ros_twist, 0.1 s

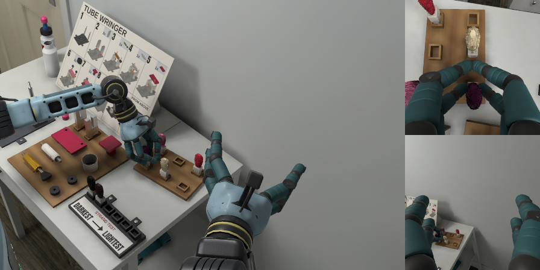R 471 -168 491, 78 62 -7, 61 -78 -13, 112, tips 19 -66 131, 19 66 131, -19 66 131, -19 -66 131. L 538 268 58, 21 -51 -83, -93 -38 0, 0, tips 19 6 130, 19 -7 130, -19 -14 131, -19 15 131. Base. Camera 123 -477 980, 45 56 -69, 83 -56 8

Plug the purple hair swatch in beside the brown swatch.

right_twist: {linear: {x: 0.000, y: 0.000, z: 0.000}, angular: {x: 0.00, y: 0.00, z: 0.00}}
right_gripper: {position: 0.112}
right_thumb: {thumb_x: 0.000, thumb_y: 0.000, thumb_z: 0.000}
right_index: {index_x: 0.000, index_y: 0.000, index_z: 0.000}
right_middle: {middle_x: 0.000, middle_y: 0.000, middle_z: 0.000}
right_ring: {ring_x: 0.000, ring_y: 0.000, ring_z: 0.000}
left_twist: {linear: {x: -0.080, y: -0.046, z: 0.124}, angular: {x: -0.02, y: 0.04, z: -0.09}}
left_gripper: {position: 0.000}
left_thumb: {thumb_x: 0.000, thumb_y: 0.000, thumb_z: 0.000}
left_index: {index_x: 0.000, index_y: 0.000, index_z: 0.000}
left_middle: {middle_x: 0.000, middle_y: 0.000, middle_z: 0.000}
left_ring: {ring_x: 0.000, ring_y: 0.000, ring_z: 0.000}
cmd_vel: {linear: {x: 0.000, y: 0.000}, angular: {z: 0.00}}
